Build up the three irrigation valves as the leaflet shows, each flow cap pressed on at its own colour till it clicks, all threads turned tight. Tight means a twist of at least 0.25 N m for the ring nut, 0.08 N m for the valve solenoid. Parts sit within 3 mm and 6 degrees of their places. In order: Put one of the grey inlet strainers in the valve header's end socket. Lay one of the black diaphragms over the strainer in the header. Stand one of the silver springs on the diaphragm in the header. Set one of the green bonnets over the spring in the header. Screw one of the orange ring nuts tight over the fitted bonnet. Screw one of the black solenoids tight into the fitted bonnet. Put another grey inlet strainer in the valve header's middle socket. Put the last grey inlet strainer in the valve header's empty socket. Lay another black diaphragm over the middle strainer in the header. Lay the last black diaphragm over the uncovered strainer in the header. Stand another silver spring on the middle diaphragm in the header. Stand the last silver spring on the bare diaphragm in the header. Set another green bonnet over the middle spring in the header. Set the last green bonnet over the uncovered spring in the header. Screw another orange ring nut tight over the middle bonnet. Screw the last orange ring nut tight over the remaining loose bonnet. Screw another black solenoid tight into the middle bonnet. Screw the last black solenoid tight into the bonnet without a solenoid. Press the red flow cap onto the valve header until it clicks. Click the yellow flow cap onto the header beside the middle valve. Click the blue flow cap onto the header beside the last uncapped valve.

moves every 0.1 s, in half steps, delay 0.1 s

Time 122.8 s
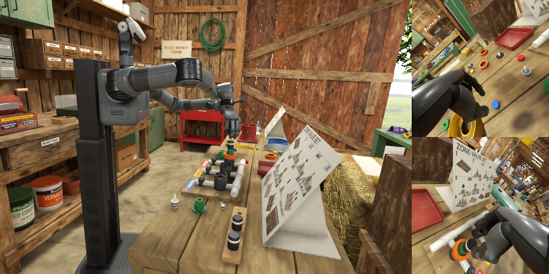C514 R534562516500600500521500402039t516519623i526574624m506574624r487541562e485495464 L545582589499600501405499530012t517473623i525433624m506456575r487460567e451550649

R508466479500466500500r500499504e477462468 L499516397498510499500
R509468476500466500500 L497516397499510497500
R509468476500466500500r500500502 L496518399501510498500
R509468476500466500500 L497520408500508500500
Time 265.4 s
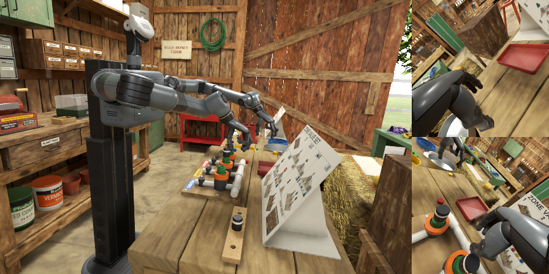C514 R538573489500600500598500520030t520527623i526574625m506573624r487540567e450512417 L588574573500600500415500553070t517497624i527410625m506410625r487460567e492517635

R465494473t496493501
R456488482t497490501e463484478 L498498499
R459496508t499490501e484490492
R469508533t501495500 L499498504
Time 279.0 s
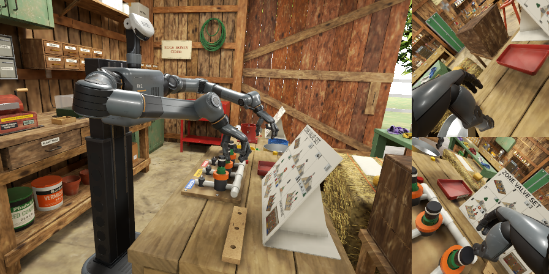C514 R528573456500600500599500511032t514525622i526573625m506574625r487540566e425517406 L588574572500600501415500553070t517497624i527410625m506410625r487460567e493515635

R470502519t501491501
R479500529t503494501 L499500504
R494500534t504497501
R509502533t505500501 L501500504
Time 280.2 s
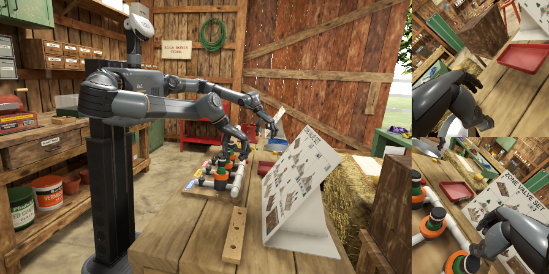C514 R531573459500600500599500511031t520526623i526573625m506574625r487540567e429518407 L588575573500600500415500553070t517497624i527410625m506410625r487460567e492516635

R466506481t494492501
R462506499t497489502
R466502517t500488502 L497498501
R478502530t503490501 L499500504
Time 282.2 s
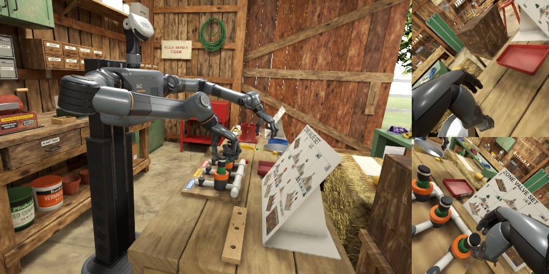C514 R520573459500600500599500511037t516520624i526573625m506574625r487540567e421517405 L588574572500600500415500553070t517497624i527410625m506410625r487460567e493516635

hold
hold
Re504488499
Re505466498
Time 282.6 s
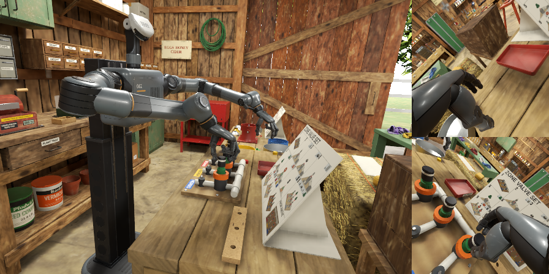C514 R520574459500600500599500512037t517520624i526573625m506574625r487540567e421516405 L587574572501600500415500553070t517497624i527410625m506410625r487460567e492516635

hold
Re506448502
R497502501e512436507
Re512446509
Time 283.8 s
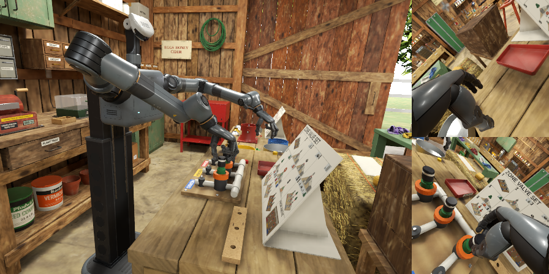C514 R520574459500600500599500511024t516525625i525564625m506565625r487540567e426491409 L587574572501600500415500553070t517497624i527410625m506410625r487460567e493515635

R503504499t501508497i500502499m500503499r500500497e502502501
Rt502514495i500499498m500499497
R502502501500508500500t502515496r500500497
R504500499500522500500t502517496i500494499m500494498r500500497
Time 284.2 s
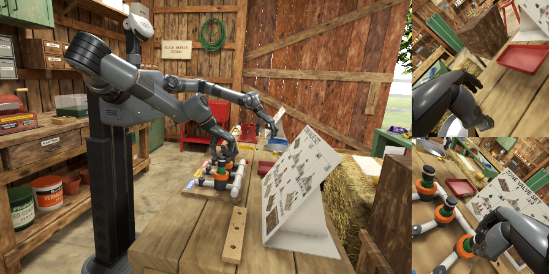C514 R519574459499600500600501509022t517527623i525565623m506566623r487540564e426491409 L587574572501600500415500553070t517497624i527410625m506410625r487460567e493516635

R506500500500542500500m500496499r500500497
R504500499501562498500r500500497
R504500499501568498500r500500497e542508513
R504500499500558500500
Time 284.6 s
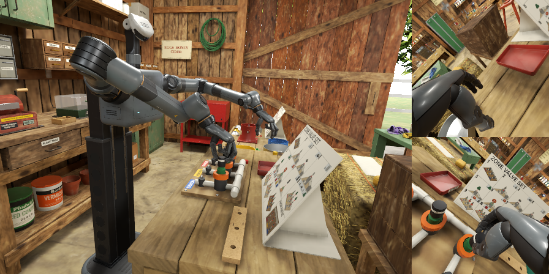C514 R519574459499600500595501468022t517527623i525565624m506566623r487540560e432493410 L587574572501600500415500553070t517497624i527410625m506410625r487460567e493515635

R504500499498548499500r500501497
R504500499498546499500
R504500499500546500500
R504500499500546500500r500501499e539500521
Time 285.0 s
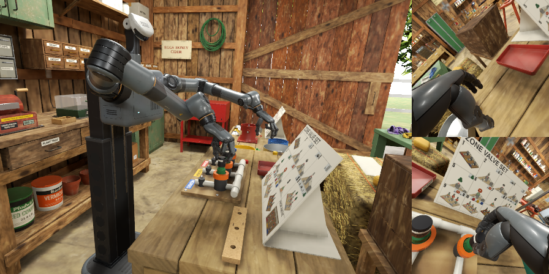C514 R520574459500600500578500437022t516527623i525565624m506566623r487541557e440494413 L587574572501600500415500553070t517497624i527410625m506410625r487460567e492515635

R503500497500546500500
R503500497500548500500
R503500497498548499500
R503502499498546499500
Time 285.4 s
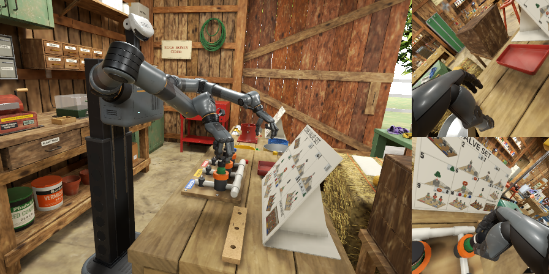C514 R520574459500600500548500412022t514528623i525564624m506567623r487542557e448495418 L587574572501600500415500553070t517497624i527410625m506410625r487460567e492516635

R501502498500540500500e530502522
R501500498499528502500t507515497m500494499r500501500
R501500498499518502500
R501502498500516500500e511494510
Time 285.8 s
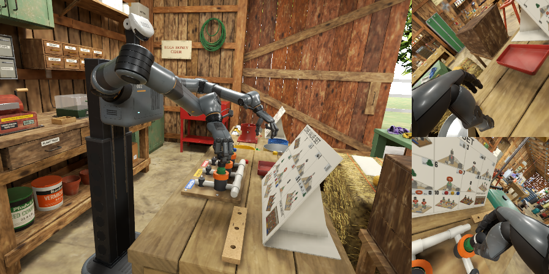C514 R520574459500600500532500405021t515528623i525564624m506567624r486543557e452495421 L588574572501600500415500553070t517497624i527410625m506410625r487460567e492516635

R499500497500498500500e498498499
hold
hold
hold
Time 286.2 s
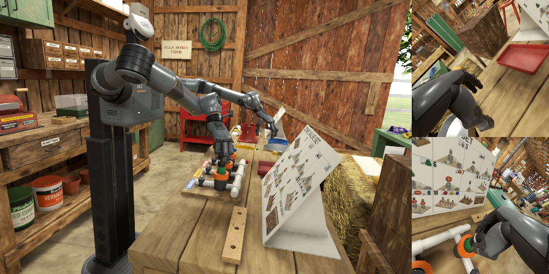C514 R520574459500600499533500406021t517528623i525564624m506567624r486543557e452495421 L588574572500600500415500553070t517497624i527410625m506410625r487460567e492516635

hold
R500502500t503510497i500497499m500495498
Rt501503500i500499500m500499500
R499500497t500499500i500501500m500501500
R499496497t500499500i500502500m500501500
R498476499t500499500i500502500m500502500
R501456503500498500500t500498500i500503500m500503500
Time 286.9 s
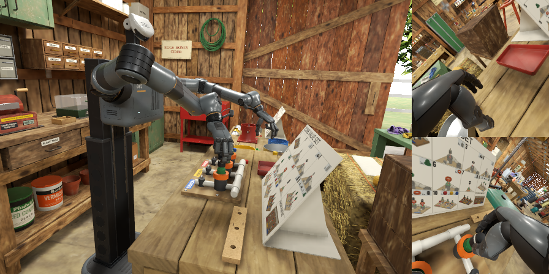C514 R520573459499600500532500405025t517526624i525566624m506568624r486543557e451494421 L588574572500600500415500553070t517497624i527410625m506410625r487460567e493516635

R515442516500488500500t500494499i501506500m500507500r500499502
R531442531500480500500t500493500i501507500r500499505
R548468545500472500500r500499505
R559496555500466500500i500503500r500499505e537500533
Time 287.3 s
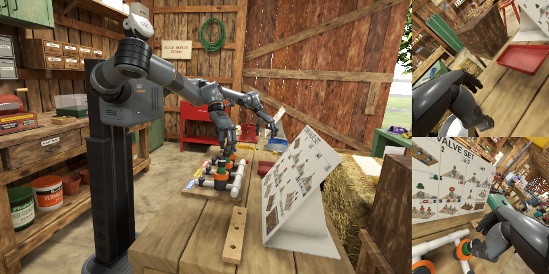C514 R525562464500600500543500409037t517520623i526572624m506574624r487542560e453490424 L587574572501600500415500553070t517497624i527410625m506410625r487460567e493516635

R562514559500464500500r500499505e542508537
R560522558501464498500i500501501r500499504e539516533
R557528559501464498500r500499503e538522535
R555530560501466498500e536520536
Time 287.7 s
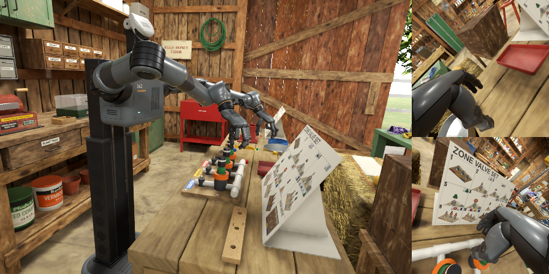C514 R538565477499600499565500424040t517518624i526575625m506575624r487541566e462493432 L588574572500600500415500553070t517497624i527410625m506410625r487460567e493516635

R551530563501466498500
R548530566501464498500
R542530571502464501500
R535530572503464499500
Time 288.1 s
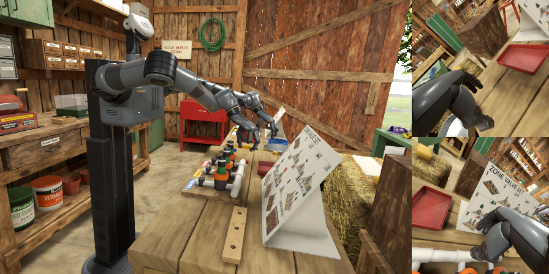C514 R550572493499600499585501447040t517518624i526575625m506575624r487540566e470498441 L588574572500600501415500553070t517497624i527410625m506410625r487460567e492516635

R530530577501464498500e525522541
R524530579501464498500e523518542
R520530580501464498500e521522542
R513530581501464498500e519526541
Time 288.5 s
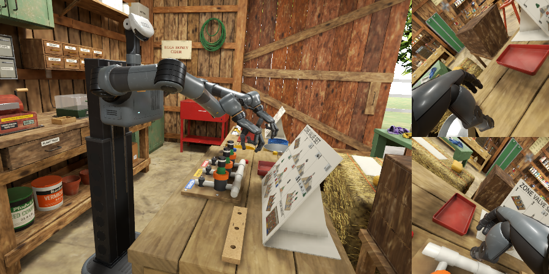C514 R555578508499600499595500469040t517518624i526575625m506575624r487540566e475503450 L588574572501600501415500553070t517497624i527410625m506410625r487460567e493515635

R509530582503466499500e517522542
R507532581503466499500
R507534581501464498500
R506540579500464500500
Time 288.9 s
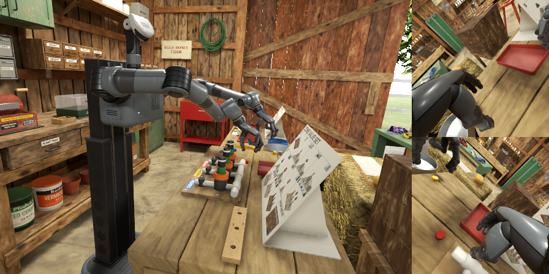C514 R557584526500600499600500495040t517518624i526575625m506575624r487540566e478509460 L588574572501600500415500553070t517497624i527410625m506410625r487460567e492516635

R504550570502466501500
R503558561503470499500
R501558539e500534534
R500550517501494498500
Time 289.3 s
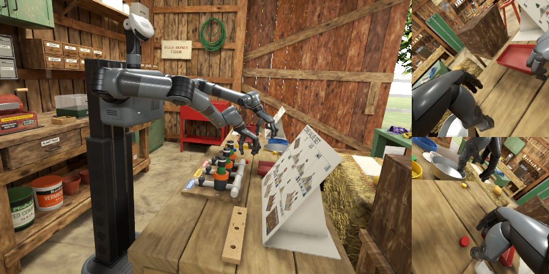C514 R558595541499600500598501519040t517518624i526575625m506575624r487540566e479517470 L588574572500600500415500553070t517497624i527410625m506410625r487460567e492515635

R498530506
hold
hold
hold
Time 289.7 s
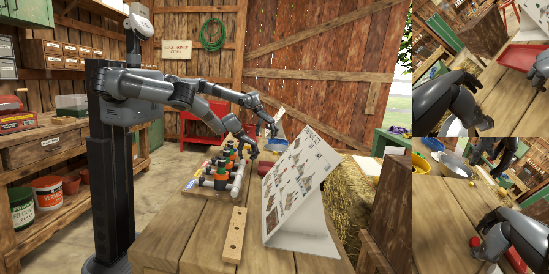C514 R558600542500600500598500520040t517518624i526575625m506575624r487540566e479519471 L588574572500600500415500553070t517497624i527410625m506410625r487460567e493515635

R500508500t500506500i499494500m500496501
R499516497
R499518497i499493499m500495500
R498516499502502501500t500504500i499493500m500494500
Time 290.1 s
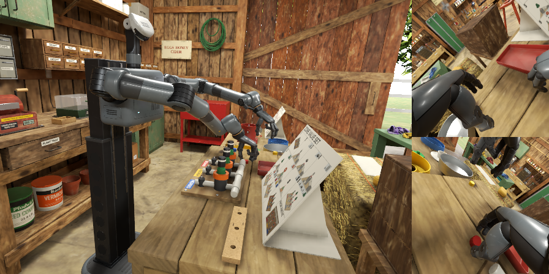C514 R558603542500600500598500520031t517523624i526570625m506572625r487540566e479521472 L588574572500600500415500553070t517497624i527410625m506410625r487460567e493515635

R498510499t500504500m500494500
R500502500500500500500t500504500i500495500m500495500
Rt500505500i499493500m500494500
Rt501500500i500498500m500494500
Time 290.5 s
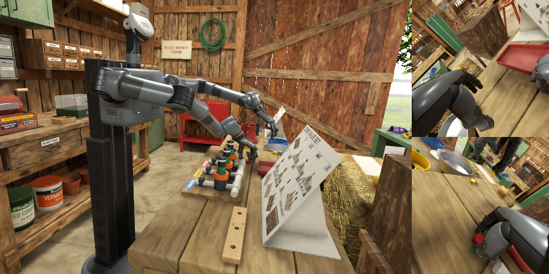C514 R558604542500600500598500519022t516526624i525564625m506565625r487540566e479522472 L587574572500600500415500553070t517497624i527410625m506410625r487460567e493515635

Rt500499500m500494500
Rt501503499i500495498m500499499
Rt501513497i499492498m500497498r500500499
Rt501521495i499489497m500495497r500500497
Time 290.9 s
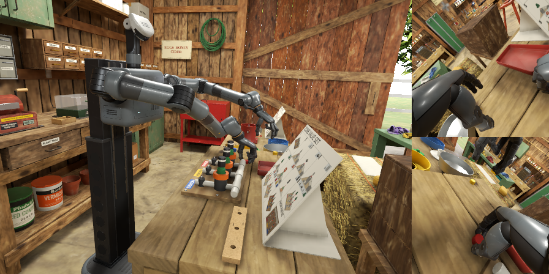C514 R558604542500600500598500519020t517525624i525562625m506561625r487540566e479522472 L588574572500600500415500553070t517497624i527410625m506410625r487460567e493515635

R500496500t502521494m500493497
R496478501500498500500t502519495i499489497r500500497
R489458502500494500500m500492497r500500497
R470452506500482500500i499488496e501456468
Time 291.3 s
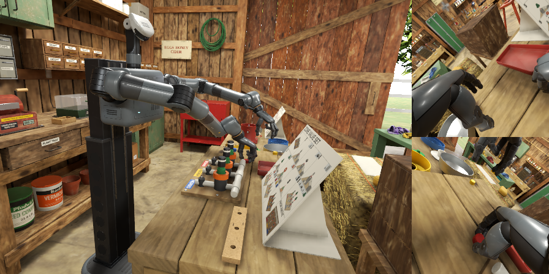C514 R557601542500600500598500520017t516528624i525561625m506561624r487540563e479519470 L588574572500600500415500553070t517497624i527410625m506410625r487460567e493515635

R452456510500470500500t503519495r500500497
R442464513500464500500t503521493i499487495m500491496r500500497
R438472514500462500500t503523492i499487495
R434476512499462502500t504525492i499486495m500490496r500501498
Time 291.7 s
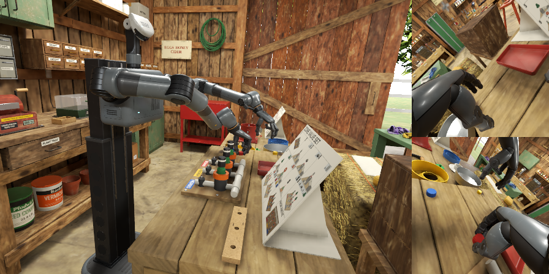C514 R547592544501600500591499542017t516528624i525561625m506561624r487540559e478511461 L587574572500600500415500553070t517497624i527410625m506410625r487460567e493515635

R434478506499462502500r500501498e491462471
R434478495499462502500e487456465
R436476483499464502500r500501499e483456460
R443476471500464500500e479452458
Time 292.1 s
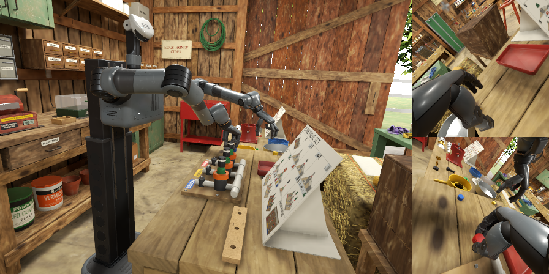C514 R533587544500600500575500566016t516528624i525561625m506561624r487541557e475502452 L588574572500600500415500553070t517497624i527410625m506410625r487460567e492516635

R449478458500462500500
R456480450499462502500
R460484445499462504500
R465488443499464502500e470424494
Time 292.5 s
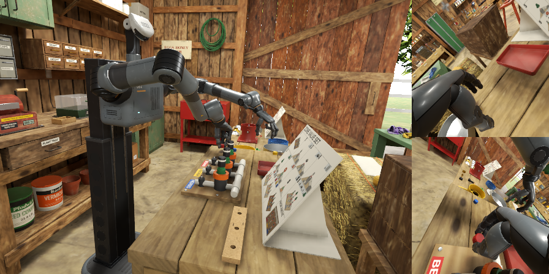C514 R522582534501600500554500584016t516528624i525561625m506561624r487542557e469488445 L588574572500600500415500553070t517497624i527410625m506410625r487460567e493516635

R470492442500466500500e472476466
R476512455499474502500e483518460
R481530470499484502500
R493524485499492502500
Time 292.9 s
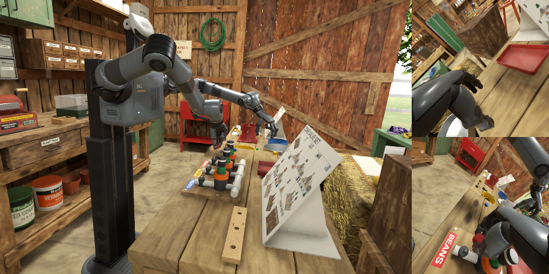C514 R516583524501600500534500594016t516528624i525561625m506561624r487542557e465487439 L587574572501600500415500553070t517497624i527410625m506410625r487460567e492516635

hold
hold
hold
R499500497
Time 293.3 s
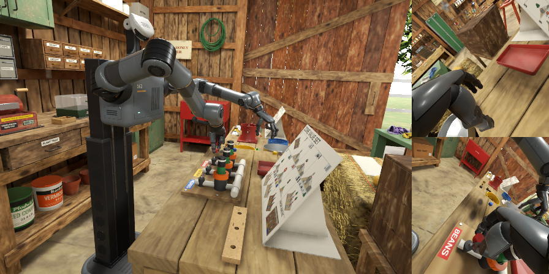C514 R516585523500600500532500595016t516528624i525561625m506561624r487542557e465489438 L588574572500600500415500553070t517497624i527410625m506410625r487460567e492516635

R498504495502500501500
R496506494506500502500
R496508494506500502500
R497508497504500501500
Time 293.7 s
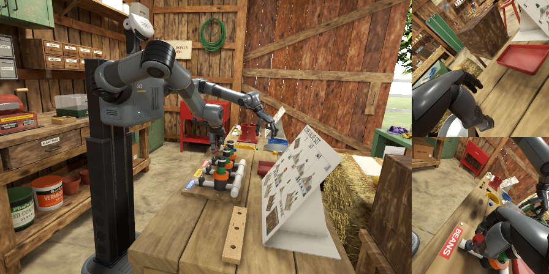C514 R515586522499600502532498595016t516528624i525561625m506561624r487542557e465491436 L588574572500600500415500553070t517497624i527410625m506410625r487460567e492516635

R500510500
R500510500
R500510500
R500510500
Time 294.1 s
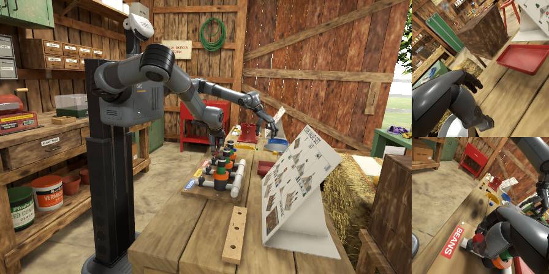C514 R515588522499600503532497595016t516528624i525561625m506561624r487542557e465493436 L588574572500600500415500553070t517497624i527410625m506410625r487460567e492516635

R500510500
R500510500
R500510500
R500510500
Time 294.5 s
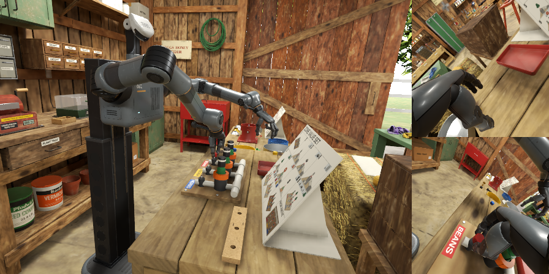C514 R515591522499600503532497595016t516528624i525561625m506561624r487542557e466494436 L588574572500600500415500553070t517497624i527410625m506410625r487460567e493516635

R500510500
R498510499
R498510499
R500510500e505496508
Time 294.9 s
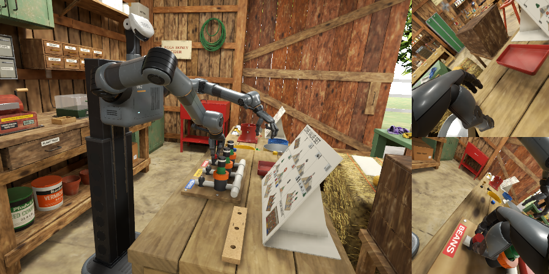C514 R515593522499600503532497595016t516528624i525561625m506561624r487542557e466495437 L588574572500600500415500553070t517497624i527410625m506410625r487460567e493516635

R500510500e505498508
R500514500e504504506
R500518500e505510504
R498520499
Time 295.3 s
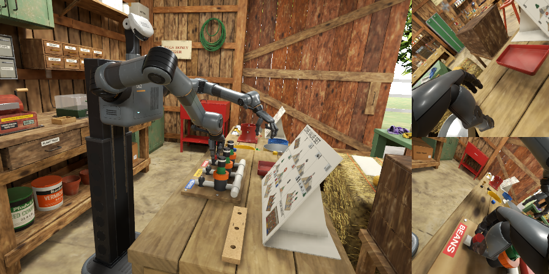C514 R515594522499600504532497595016t516528624i525561625m506560624r487542557e467495438 L587574572501600500415500553070t517497624i527410625m506410625r487460567e493515635

R502500501 L502504501
R500500500
hold
hold
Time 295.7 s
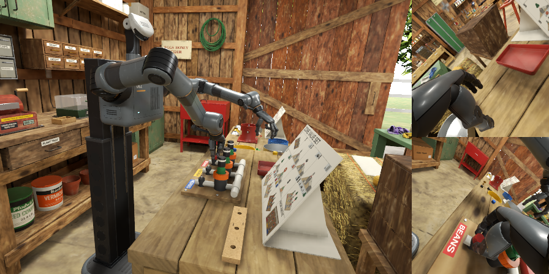C514 R515593522499600503532497595016t516528624i525561625m506560624r487542557e467495437 L587575572500600500415500553070t517497624i527410625m506410625r487460567e492516635

hold
hold
Rt502518495i499490497m500493497r500501500 L516514508500502500500t500498500i500503500m500503500
R498504499t500505499i500497499m500498499r500501500 L536528519500506500500t500492500i499508500m500509500
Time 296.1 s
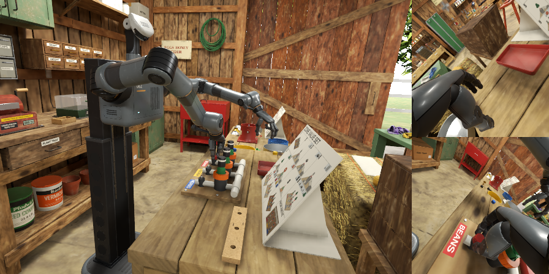C514 R515593522499600503532497595016t516528624i525561625m506560624r487542557e467495437 L588575572501600501416500554070t517496624i527410625m506410625r487460567e493516635

R500502500t500499500i500501500m500501500r500499500 L554544528500508500500t500489500i499511500m500512500
R500498500t500499500i500501500m500501500r500499500 L566556535500510500500t500489500i499511500m500512500
R498480499t500499500i500502500m500502500 L566566535500510500500t500491500i500504500m500505500
R499456497t500498500i500502500m500502500 L561568533500510500500t500498500i500504500m500504500
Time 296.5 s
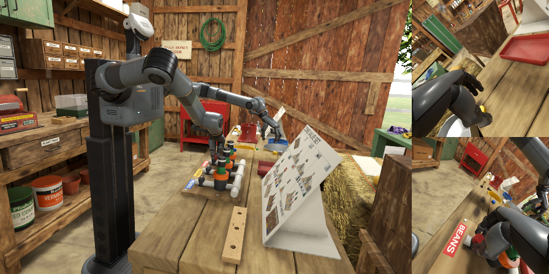C514 R515593522498600503532497595021t516526624i525563625m506562625r487542557e466494437 L600585579500600500419500559047t517486624i526422625m506423625r487460567e500526626

R503432492500504500500t501495499i501508499m500506499r500500502e478464485 L539560523t500498500
R503422486500510500500t501492500i501511500m500510500r500499505 L516548510501502498500m500503500
R506424479498520499500t501495500i501509500r500499505 L505528504t500491499i500506499m500505499r500500498
R510434472499528502500t500498500r500499506 Lt500498500i500502500m500501500r500500501
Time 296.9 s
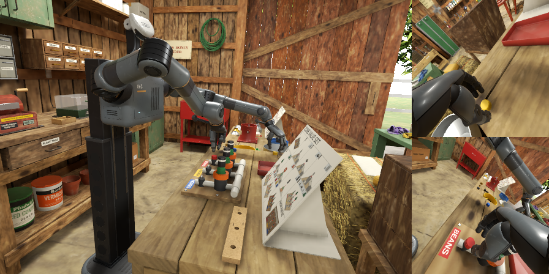C514 R516578519499600503538497593034t517520624i526571625m506570624r487541560e460484434 L608598583499600499422500562041t517483624i526424625m506426625r487460567e505533619

R513440464499532502500m500502500r500500505e464436500 Li500499500m500498500r500500501
R515446459497534501500t500501500r500500504 Li500498500r500500501
R519450454498534499500 Lm500498500
R520454450500534500500
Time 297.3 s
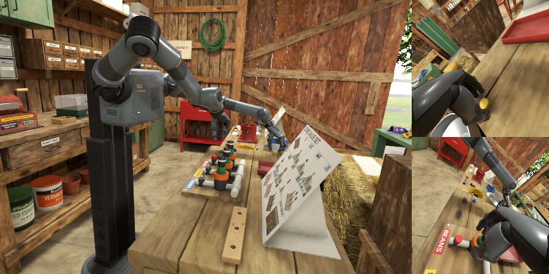C514 R519565511499600502560498580038t517520624i526574625m506573624r487541566e451471433 L608598583500600500422500562039t517481624i526425625m506425625r487460567e505533619

R519456447500534500500
R520458445497534501500e463472495
R522460444497534501500e467474497
R522458446498534499500e469480493
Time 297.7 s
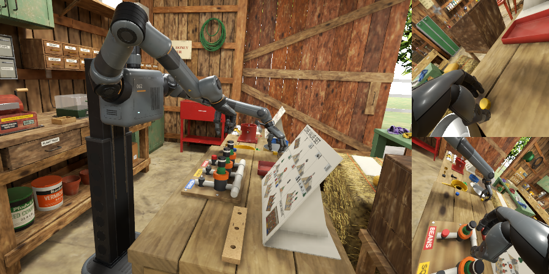C514 R524555499500600502579499562037t517520624i526574625m506574624r487541566e443465431 L608598583500600500422500562039t517481624i526425624m506425625r487460567e505533619

R522458446500534500500e470484494
R522460444499536502500 L498500499
R522460444497534501500
R522458446498534499500
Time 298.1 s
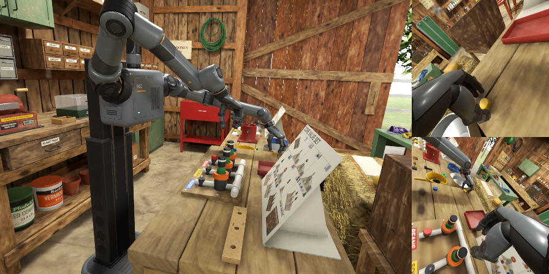C514 R529546487500600502592500538037t517520624i526574625m506574624r487541566e437462430 L608598583500600500422500562039t517481624i526425624m506425625r487460567e504533619

R522458446498534499500
R520458445497534501500
R520460445497534501500e486484510
R522458446498534499500e490484511
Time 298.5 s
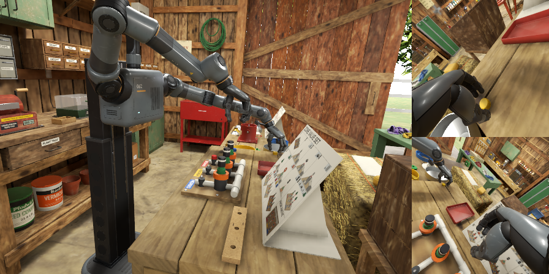C514 R534536473500600501600500510037t517520624i526574625m506574624r487541566e433459430 L608598583500600500422500562039t517481624i526425624m506425625r487460567e504533619

R521458448498534499500e494486511
R521460448498534499500
R520466452497530501500
R516472463499524502500
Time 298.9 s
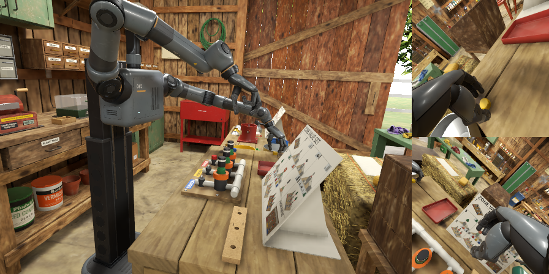C514 R539528463500600500599500487037t517520624i526574625m506574624r487541566e432457432 L608598583500600500422500562039t517481624i526425624m506425625r487460567e504533619

R508482479
R502494494498504499500
hold
hold
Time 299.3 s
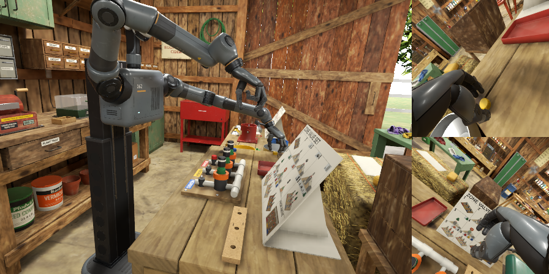C514 R540525459500600500598500478037t517520624i526574625m506574624r487541566e433457433 L608598583500600500422500562039t517481624i526425624m506425625r487460567e504533619

L504508499502502501500t500496500i500502500m500503500
L507516498t500494500i500504500m500505500
L505518498m500505500
L500516500t500495500i500504500m500505500
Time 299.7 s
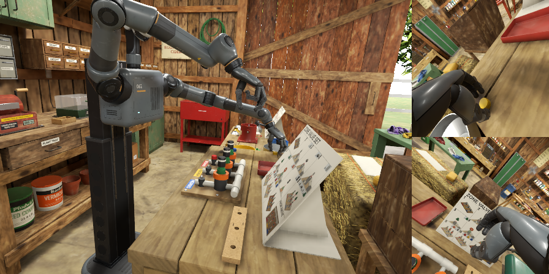C514 R540525459500600500598500479037t517520624i526574625m506574624r487541566e433457433 L609601583500600500422499563031t517476624i526429624m506429625r487460567e506534617

L499508502t500495500i500504500m500505500
Li500504500m500505500
Lt500496500i500504500m500505500
Lt499495500i500504500m500505500
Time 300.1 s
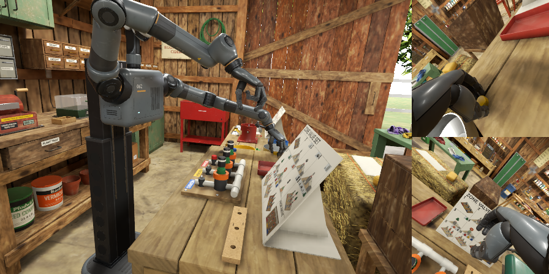C514 R540525459500600500598500479037t517520624i526574625m506574624r487541566e433457433 L609602583500600500422500563022t517472624i525433624m506434625r487460567e506535616

Lt499500500i500504500m500501500
Lt500495499i500501500m500502499
Lt501486495i500505498m500506497r500500498
Lt503477492i499508497m500510496r500500497
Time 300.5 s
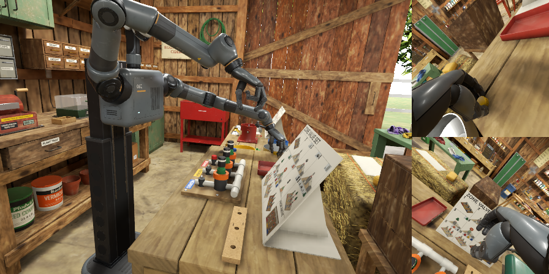C514 R540525459500600500598500479037t517520624i526574625m506574624r487541566e433457433 L609602583500600500422499563020t517472624i525435625m506435625r487460567e506535616

L500496500t503476491i499511496m500512495
L498478495t502478492i499511497r500500497
L490456486500502500500r500500497
L473446463500510500500
